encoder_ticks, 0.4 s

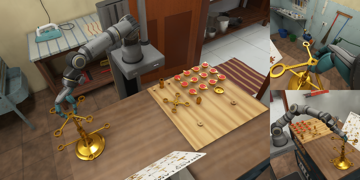R joints 11 48 -66 71 54 43 22, 471 -462 275, 42 0 -91, 2 -100 1, 25, tips 13 20 104, 17 58 105, 3 58 105. Torso joints 592. Base. Camera 1013 -363 830, -66 24 -71, 44 89 -12
2175,2596,1301,2853,2657,2537,2296,25,13,20,104,17,58,105,3,58,105,592,0,0,2048

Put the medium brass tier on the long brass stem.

2165,2614,1314,2899,2701,2490,2258,11,14,34,101,18,49,102,3,53,103,592,0,0,2048
